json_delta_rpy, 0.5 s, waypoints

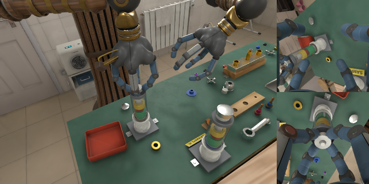R 720 8 233, 0 0 -100, -95 30 1, 28, tips 0 -24 178, 24 0 177, 0 24 178, -24 0 177. L 641 230 207, -22 -64 -74, -50 72 -47, 100, tips 0 60 179, 60 0 179, 0 -59 179, -59 0 179. Base. Camera 1146 -83 601, -73 16 -67, 30 95 -10

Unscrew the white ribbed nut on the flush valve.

{"right": {"position": {"x": -0.4, "y": 0.1, "z": 0.6}, "rotation": {"roll": 0.2, "pitch": -0.3, "yaw": 53.4}, "grip": 0.07, "thumb": {"thumb_x": 0.0, "thumb_y": 13.8, "thumb_z": -7.5}, "index": {"index_x": -18.9, "index_y": 0.5, "index_z": -10.4}, "middle": {"middle_x": 0.4, "middle_y": -19.4, "middle_z": -11.2}, "ring": {"ring_x": 17.2, "ring_y": -1.4, "ring_z": -9.1}}, "left": {"position": {"x": 0.0, "y": 1.1, "z": 1.0}, "thumb": {"thumb_x": 0.0, "thumb_y": -0.2, "thumb_z": 0.0}, "index": {"index_x": 0.5, "index_y": 0.0, "index_z": 0.2}, "middle": {"middle_x": 0.0, "middle_y": -0.4, "middle_z": 0.0}, "ring": {"ring_x": 0.2, "ring_y": 0.0, "ring_z": 0.0}}, "base": {"forward": 0.0, "left": -0.1, "turn_left": 0.0}}
